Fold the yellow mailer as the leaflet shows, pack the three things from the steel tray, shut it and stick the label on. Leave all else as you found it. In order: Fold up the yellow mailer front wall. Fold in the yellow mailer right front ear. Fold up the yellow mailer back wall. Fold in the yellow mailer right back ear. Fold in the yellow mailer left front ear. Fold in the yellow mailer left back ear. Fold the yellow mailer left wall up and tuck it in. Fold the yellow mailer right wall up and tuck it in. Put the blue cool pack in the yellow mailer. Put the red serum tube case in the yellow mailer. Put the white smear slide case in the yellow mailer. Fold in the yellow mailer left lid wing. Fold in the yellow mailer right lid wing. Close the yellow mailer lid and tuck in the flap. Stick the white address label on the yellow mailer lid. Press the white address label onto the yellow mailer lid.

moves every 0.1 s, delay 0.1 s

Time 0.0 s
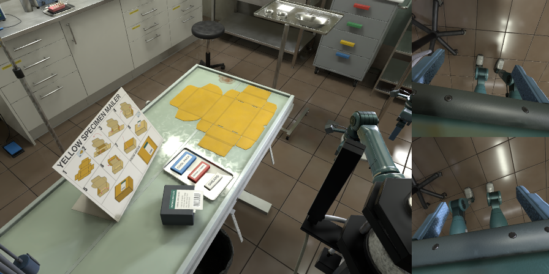C546 R695699454500600500570500572110e761637490 L623698412500600501570500571110e624652336

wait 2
L502500501500500499500
L506500503501499498500
L510499504502499496500e499496500
L514498505503498494500e499495499
L517497506503497492500e499495500
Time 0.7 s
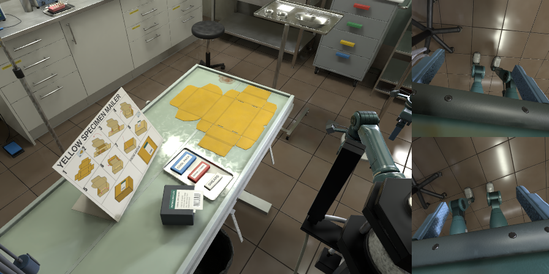C546 R695700454500600500570500572110e761637490 L626698413504600503569495572110e624651336

L521497508503497491500e499494500
L525496509504496489500e499494500
L529494509504495487500e499494499
L532491509504494485500e499493500
L534489509503493483500e499492500
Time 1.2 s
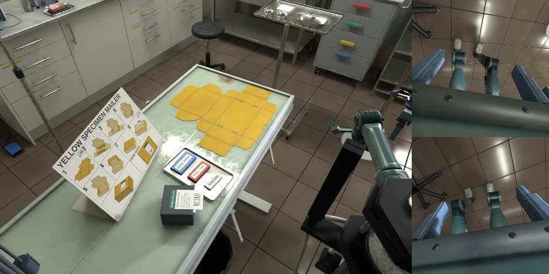C546 R695699454500600500570500572110e761637490 L640696417524596510561476576110e624648336

L536487509502491482500e499491500
L538483509501490480500e499491500
L539479509500488478500e499490499
L538476510498486477500e499489499
L536473510496485475500e499487499
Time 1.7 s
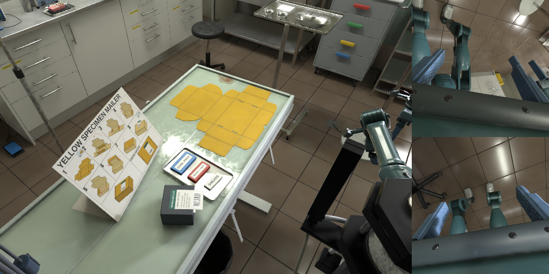C546 R695699454500600500570500572110e761637490 L660686422555581520532457585110e623643336

L535470510495484473500e499487497
L531467511493482473500e499488497
L527465513490480472500e499489498
Re500498501 L521465515487479470500e500488498
Re500500501 L515466516485478470500e500488497
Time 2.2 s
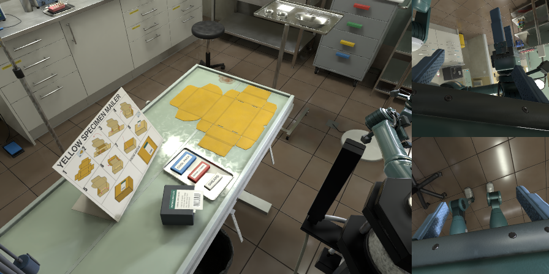C546 R695699454500600500570500572110e761637490 L678669429580549535479468592110e623636335

L508468519484477470500e501487497
L501470521482476469500e501487497
L492474524480474468500e501488497
L484478527479472468500e501487497
L476486528478471469500e501490497
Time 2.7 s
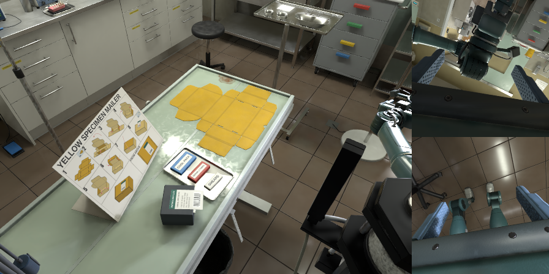C546 R695699454500600500570500572110e761637490 L678653440577518562436526572110e623628334

L469493529476470469500e502488501
L462502529476468470500e502488503
L457511527475466472500e502489504
L454519521474465473500e502490506
L453526514474465474500
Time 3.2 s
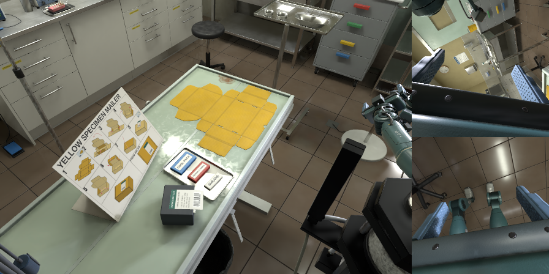C546 R695699454500600500570500572110e761637490 L656655457533524591448585497110e624621335

L456531505474466476500
L462533497474467479500
L467534489475469481500e503491509
L474533482476471483500e502495507
L480532476476472484500
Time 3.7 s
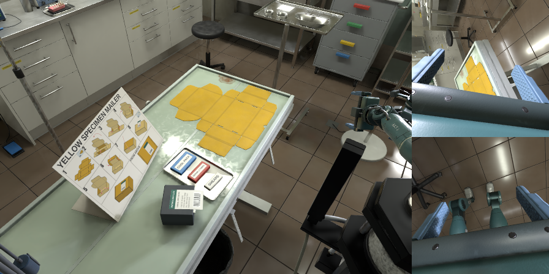C546 R696700454500600500570500572110e761637490 L637671455498557582499582442110e626616339

L487528472476474486500
L492524469477476487500
L496520468479478488500
L500517468480481490500
L504512470481483491500e504491508
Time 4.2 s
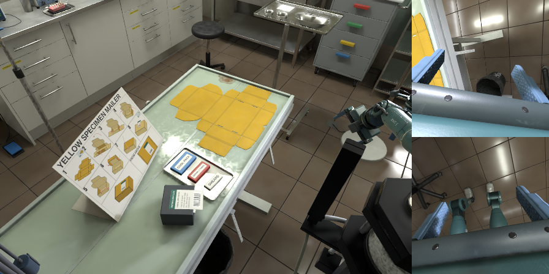C546 R695699454500600500570500572110e761637490 L632686437487590542552542426110e627612344

L506508472483485492500e504491507
L506506474485487494500e503494505
L506504476486489495500e503495505
L506502480488491495500
L506501484490492496500
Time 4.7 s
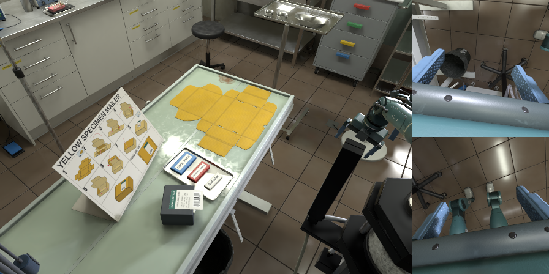C546 R695700454500600500570500572110e761637490 L635688424491599514572516432110e629609346

L505500487493494497500
L503499491495496498500
L502500495497498499500
L501500499
hold
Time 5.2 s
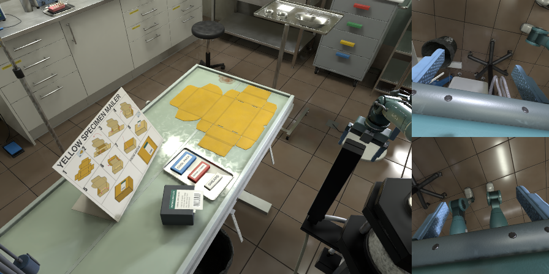C546 R695699454500600500570500572110e761637490 L637689419494600503578506437110e629608347

hold
L500500500 B502500500
B507499502
B516499505
B525498507
B534497509
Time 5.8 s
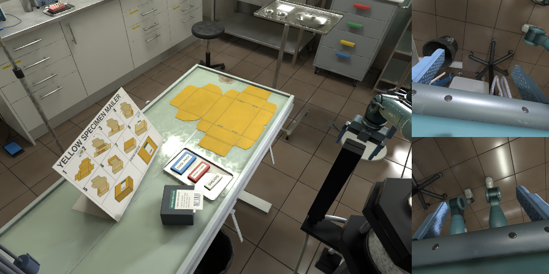C546 R692699457500600500569500572110e758637493 L634688421494600503578507438110e627608349

B542496511
B548496513
B554496515
B559496517
B563495517
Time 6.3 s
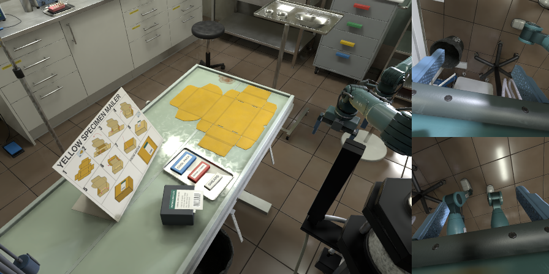C546 R667699475500600500565500576110e730637516 L611688437494600503581507442110e608608364

B566495518
B567495518
B568495519
B567495519
B565495518
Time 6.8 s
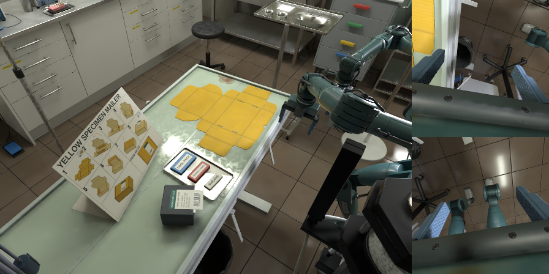C546 R638699495500600500560500580110e702637537 L584689453494600503585506448110e588608379

B562495517
B558496516
B552496514
B546496512
B539497511
